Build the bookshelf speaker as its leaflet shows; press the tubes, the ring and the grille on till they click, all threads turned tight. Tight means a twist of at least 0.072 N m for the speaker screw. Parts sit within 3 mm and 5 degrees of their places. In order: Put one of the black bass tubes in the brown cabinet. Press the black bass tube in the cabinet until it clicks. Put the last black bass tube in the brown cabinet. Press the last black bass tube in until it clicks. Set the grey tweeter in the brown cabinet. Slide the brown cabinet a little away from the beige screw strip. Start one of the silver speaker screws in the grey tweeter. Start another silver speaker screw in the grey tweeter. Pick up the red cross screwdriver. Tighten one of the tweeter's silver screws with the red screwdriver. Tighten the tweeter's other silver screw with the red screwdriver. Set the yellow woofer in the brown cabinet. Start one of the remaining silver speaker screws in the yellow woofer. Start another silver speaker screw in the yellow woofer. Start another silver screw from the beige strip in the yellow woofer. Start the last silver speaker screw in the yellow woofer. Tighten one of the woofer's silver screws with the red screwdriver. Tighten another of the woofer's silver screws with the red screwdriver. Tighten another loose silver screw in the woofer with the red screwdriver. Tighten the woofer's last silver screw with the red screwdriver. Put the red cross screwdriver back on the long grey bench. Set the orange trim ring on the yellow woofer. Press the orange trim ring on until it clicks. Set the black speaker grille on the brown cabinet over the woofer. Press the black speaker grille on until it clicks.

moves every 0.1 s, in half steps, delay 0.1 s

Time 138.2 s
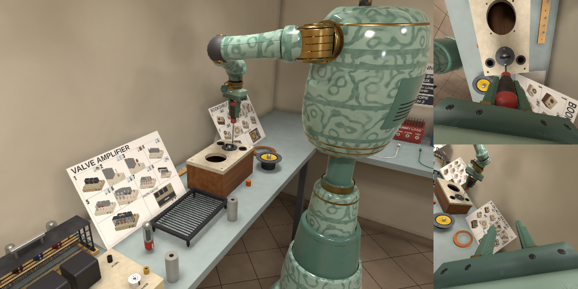C523 R628566661401517500486419557042e716567598 L518612591499600500427499568029e502530526

L499498498502382499500
L502498499502382499500e504478512
L500498500502382499500
L499498498502384499500
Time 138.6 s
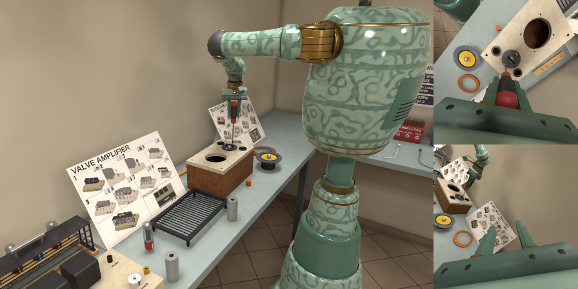C523 R628566661401517500486419557042e716567598 L518612590499600500401499486029e502526527

L499500498502382499500
L500500497502384499500e507476512
L500498497502394499500
L501498502500414500500
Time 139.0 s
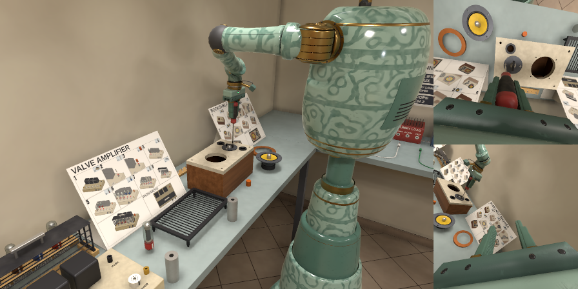C523 R628566661401517500486419557042e716567598 L517612590499600500448500415029e503521529

L502500499500450500500
L498498501500482500500
L497498500
hold
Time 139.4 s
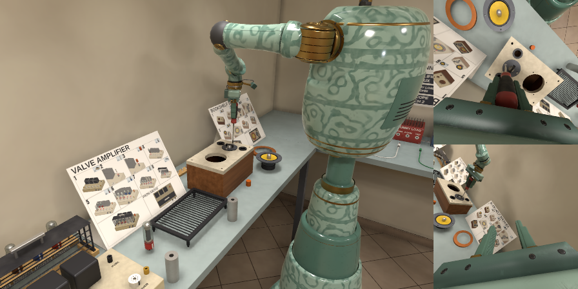C523 R628566661401517500486419557042e716567598 L517612591499600500487500401029e504519530

hold
L502506499
L502512499500506500500
L499508498500542500500
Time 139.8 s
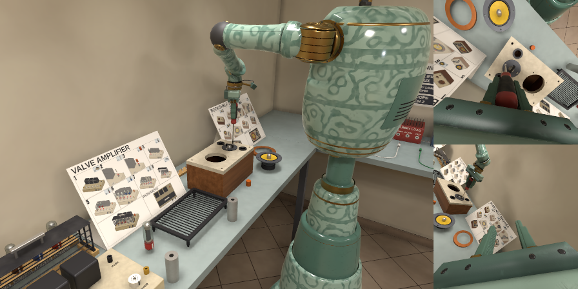C523 R628566661401517500486419557042e716567598 L518613590499600500486500401029e504519531

L500502497500580500500
L500502497500604500500
L502502499498616501500e498516497
L500502503497618500500
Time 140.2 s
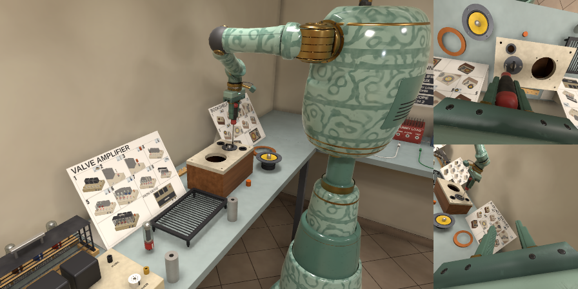C523 R628566661401517500486419557042e716567598 L517613590499600501431500427029e503523529

L502502499498618501500
L500502497500620500500
L500502497500620500500
L502502499498618501500
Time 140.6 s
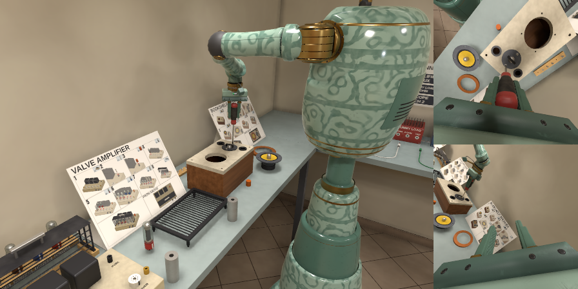C523 R628566661401517500486419557042e716567598 L518613590499600501400499508029e502527527

L502502499498618501500
L502502499498618501500
L502502499498620501500e500514497
L502502499498618501500
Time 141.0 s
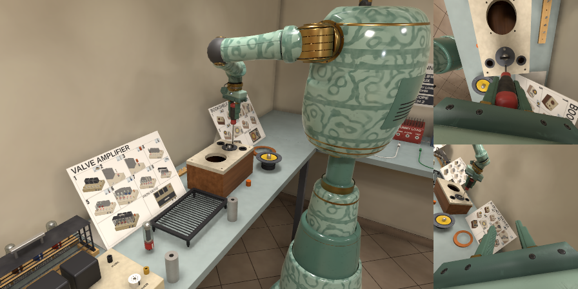C523 R628566661401517500486419557042e716567598 L518613590499600500443499582029e502532525

L502502499498618501500
L502502499498618501500
L497502500499618498500
L497502500499618498500
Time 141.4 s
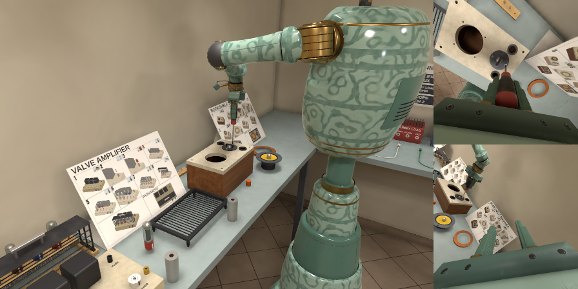C523 R628566661401517500486419557042e716567598 L518614590499600500529500596029e502535524

L499502498500618500500
L500502497501618502500e499510496
L500502497501616502500
L498500501498604501500
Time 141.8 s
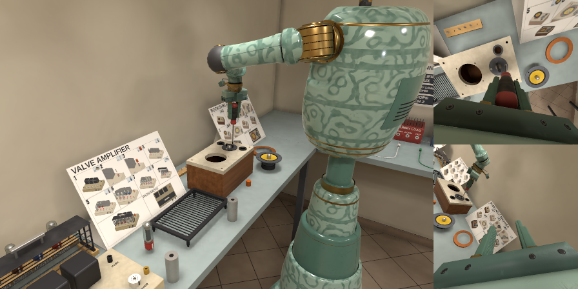C523 R628566661401517500486419557042e716567598 L518614590500600500592500538029e502538523

L498500501498586501500
L498494501500552500500
L502488499501512502500
L500490497503460500500
